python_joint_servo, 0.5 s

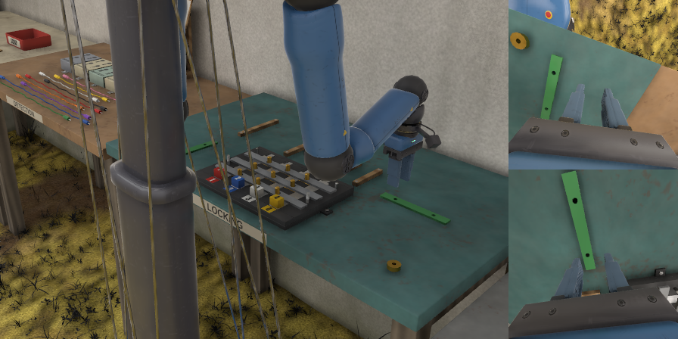R joints -5 7 100 1 -107 -85, 473 -178 76, 0 1 -100, -100 -1 0, 38. L joints 65 -2 112 0 -111 -57, 221 521 90, -1 0 -100, -14 99 0, 31. Torso joints 787. Base. Camera -710 -920 769, 61 65 -44, 73 -68 0
right.servo_j([-0.089, 0.119, 1.739, 0.013, -1.861, -1.489])
right.gripper.move(0.038)
left.servo_j([1.135, -0.028, 1.955, -0.003, -1.932, -0.995])
left.gripper.move(0.031)
torso.move(0.787)
base.move(0.000, 0.000, 0.000)

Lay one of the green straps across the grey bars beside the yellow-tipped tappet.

right.servo_j([0.011, 0.148, 1.623, 0.004, -1.771, -1.592])
